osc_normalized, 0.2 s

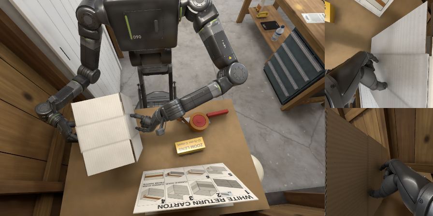R 440 -290 207, 2 85 -53, 92 19 34, 50, tips 16 3 125, 15 93 125, 6 44 74, -10 40 66, -22 39 59. L 400 -82 207, -31 -93 -19, -32 -8 94, 49, tips 14 -4 124, 15 -93 125, 6 -44 74, -10 -40 66, -22 -39 60. Base. Camera 677 61 874, -46 -2 -89, 5 100 -4

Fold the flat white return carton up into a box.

[-0.039, 0.046, 0.046, 0.049, 0.206, -0.044, -0.03, 0.003, -0.006, 0.000, 0.002, -0.006, 0.002, 0.000, 0.000, 0.000, 0.000, 0.000, 0.000, 0.000, 0.000, 0.000, 0.012, 0.056, 0.042, -0.051, 0.187, 0.033, 0.01, 0.005, 0.009, -0.001, -0.001, 0.007, 0.001, 0.000, 0.000, 0.000, 0.000, 0.000, 0.000, 0.000, 0.000, 0.000, 0.000, 0.000, 0.000]
